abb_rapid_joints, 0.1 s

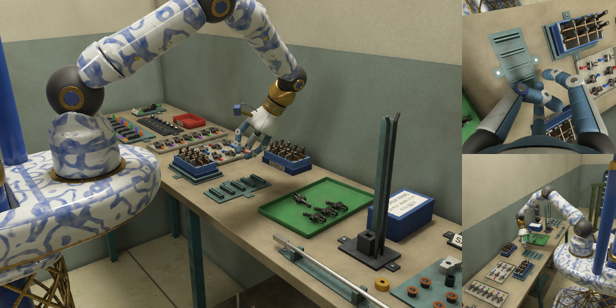R joints 26 55 25 87 0 67 -50, 490 13 95, -37 39 -85, 72 69 1, 23, tips 0 28 102, 13 8 147, -14 7 147. Torso joints 523. Base. Camera -178 -898 539, 53 77 -37, 81 -58 -4
MoveAbsJ [25.8,54.5,25.0,86.7,0.3,67.1,-50.2], vmax, fine, tool0;
g_MoveTo 23.4;
Set_thumb [0.0,28.2,102.3];
Set_index [13.4,7.8,146.6];
Set_middle [-13.5,7.5,146.7];
Set_torso [523.5];
Set_base [0.0,0.0,0.0];

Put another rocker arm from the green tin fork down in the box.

MoveAbsJ [27.8,53.8,20.2,86.5,5.7,66.4,-37.8], vmax, fine, tool0;
g_MoveTo 23.2;
Set_thumb [0.0,28.0,102.2];
Set_index [13.2,7.8,146.6];
Set_middle [-13.6,7.6,146.2];
Set_base [0.0,0.2,0.0];
